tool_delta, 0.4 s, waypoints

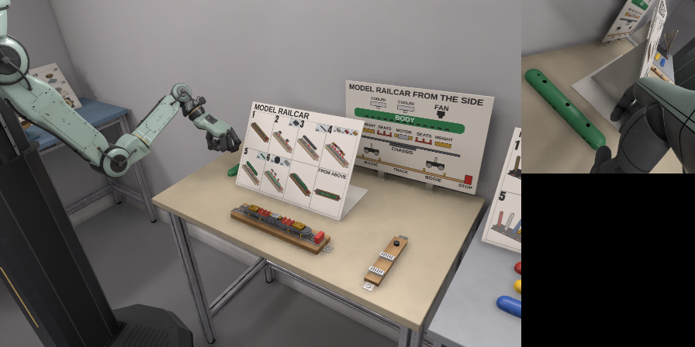R -208 642 1275, 4 100 0, 88 -4 -47, 28, tips 22 23 129, 22 89 130, 8 53 89, -14 48 79. Base. Camera 723, -6 51 86, 99 12 0

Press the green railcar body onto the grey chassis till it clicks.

R576534538501498524499t500499500i500500500m500499500r500501499
